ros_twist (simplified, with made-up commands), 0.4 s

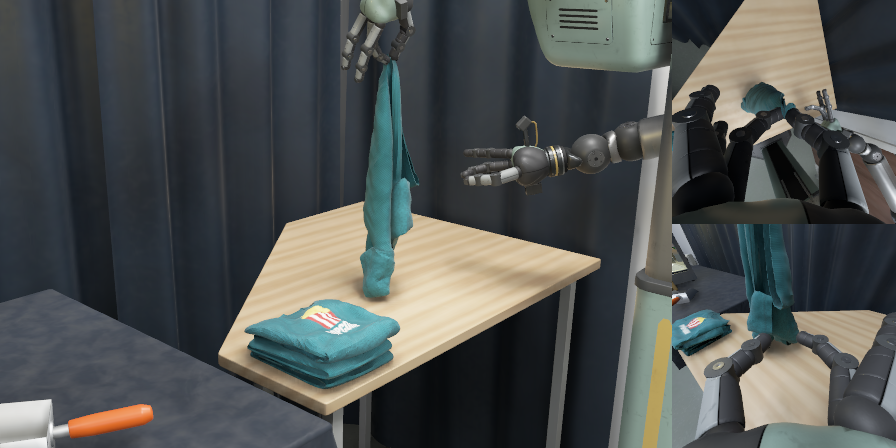R 360 -120 974, 76 62 -21, 64 -77 1, 29, tips 0 -24 145, 23 103 129, 0 22 146, -23 102 129. L 463 21 1212, 26 -41 -87, -38 -87 30, 0, tips 0 11 145, 23 -78 145, 0 -6 149, -23 -77 146. Base. Camera -479 1261 1353, 62 -73 -29, -76 -65 1

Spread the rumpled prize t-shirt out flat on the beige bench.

right_twist: {linear: {x: 0.010, y: 0.018, z: 0.004}, angular: {x: 0.03, y: 0.00, z: -0.01}}
right_gripper: {position: 0.030}
right_thumb: {thumb_x: 0.000, thumb_y: 0.000, thumb_z: 0.000}
right_index: {index_x: 0.000, index_y: 0.000, index_z: 0.000}
right_middle: {middle_x: 0.000, middle_y: 0.003, middle_z: 0.000}
right_ring: {ring_x: 0.000, ring_y: 0.000, ring_z: 0.000}
left_twist: {linear: {x: 0.000, y: 0.000, z: 0.000}, angular: {x: 0.00, y: 0.00, z: 0.00}}
left_gripper: {position: 0.000}
left_thumb: {thumb_x: 0.000, thumb_y: 0.000, thumb_z: 0.000}
left_index: {index_x: 0.000, index_y: 0.000, index_z: 0.000}
left_middle: {middle_x: 0.000, middle_y: 0.000, middle_z: 0.000}
left_ring: {ring_x: 0.000, ring_y: 0.000, ring_z: 0.000}
cmd_vel: {linear: {x: 0.000, y: 0.000}, angular: {z: 0.000}}
